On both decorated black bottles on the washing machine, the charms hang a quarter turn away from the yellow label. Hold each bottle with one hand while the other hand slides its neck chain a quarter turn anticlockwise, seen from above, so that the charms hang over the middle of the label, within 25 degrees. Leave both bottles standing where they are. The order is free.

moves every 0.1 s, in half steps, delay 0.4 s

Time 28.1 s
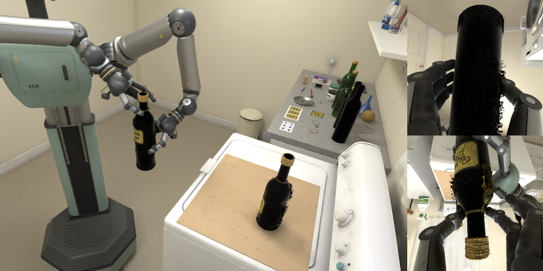C532 R458608458571570489515501599032t500475645i523558647m500525649r477558647e349542422 L459648459434547441567500425067t500545645i523461647m500460647r477463646e486540497

R498498498500466496500
R496496496500466498500
R496496498500464498500
R498496498500464498500
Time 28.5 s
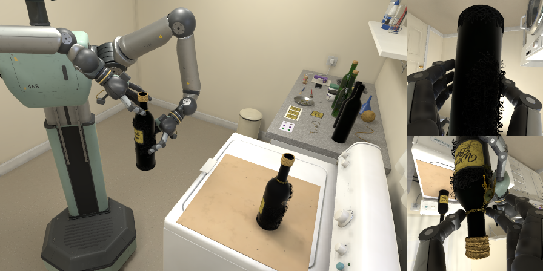C532 R458608458572569509488500599032t500475645i523558647m500525649r477558647e342547414 L459647459434548441567500425067t500545645i523461647m500460647r477464646e486540497

R500498498500466498500e504510498
R500498498502466498500
R498496500502464498500
R498498498500464498500
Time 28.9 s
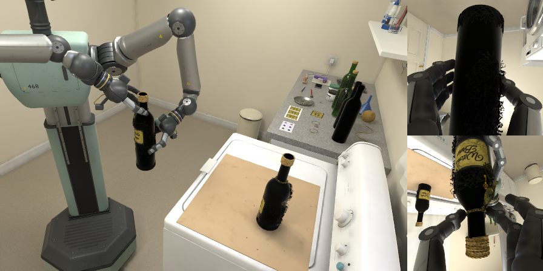C532 R458608457568568528462500592033t500475645i523558647m500525649r477558647e338553409 L459647459434548441567500425067t500545645i523461647m500460647r477464646e486540497

R500500498500466498500
R500498500502466500500
R500498500502466500500 Lr500511499
R500498498500466498500 L498496502498500500500
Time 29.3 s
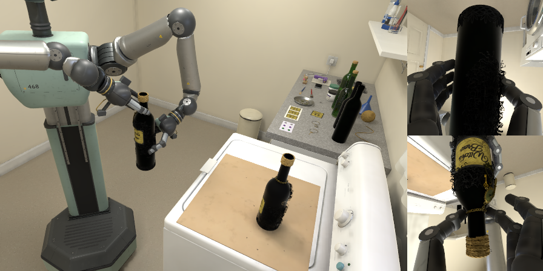C532 R458608457559567546439500579033t500475644i523558647m500526649r477558647e339555409 L459647459434548442567501425067t500545645i523461647m500460647r477464646e486540497

R500498498500466498500
R500498500502464498500
R500498500502466500500
R500498500502472500500
